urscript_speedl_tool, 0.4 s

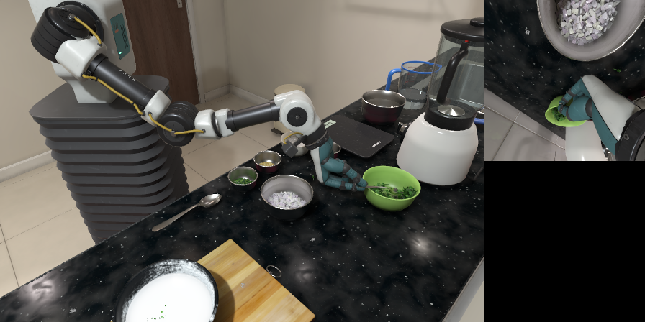R 248 476 548, 87 26 -43, -19 96 19, 0, tips 15 41 124, 17 52 125, 6 45 63, -10 43 56, -22 41 51. Camera 544, -3 58 81, 100 5 0

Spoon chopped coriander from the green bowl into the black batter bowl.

speedl(in_tool([-0.019, -0.050, -0.054, 0.63, -0.09, 0.16]), a=5)
rq_move(255)
set_thumb([0.000, 0.000, 0.000])
set_index([0.000, 0.000, 0.000])
set_middle([0.000, 0.000, 0.000])
set_ring([0.000, 0.000, 0.000])
set_little([0.000, 0.000, 0.000])
